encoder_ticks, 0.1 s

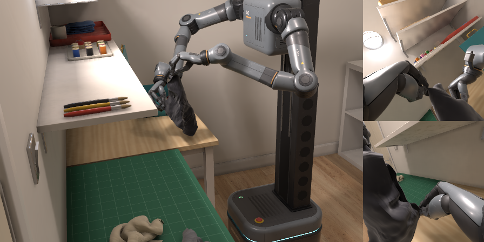R joints 66 43 -97 87 50 2 84, 602 55 950, -22 69 -69, 94 35 5, 0, tips 15 42 124, 24 50 125, 6 50 125, -13 47 121. L joints 2 44 -25 133 7 -37 35, 553 121 1117, 58 -29 -76, -69 33 -64, 0, tips 15 -46 121, 24 -55 124, 6 -55 124, -13 -50 121. Torso joints 758. Base. Camera 970 1757 1581, -24 -90 -38, -96 28 -6
2800,2541,950,3039,2612,2066,3006,0,15,42,124,24,50,125,6,50,125,-13,47,121,2068,2543,1767,3559,2124,1631,2443,0,15,-46,121,24,-55,124,6,-55,124,-13,-50,121,758,0,0,2048

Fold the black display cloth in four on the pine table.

2718,2588,1057,3112,2559,1977,2956,0,20,72,111,22,34,117,6,41,121,-13,47,121,2073,2616,1779,3559,2215,1681,2424,0,19,-63,113,23,-42,118,6,-49,121,-13,-50,121,756,0,0,2048
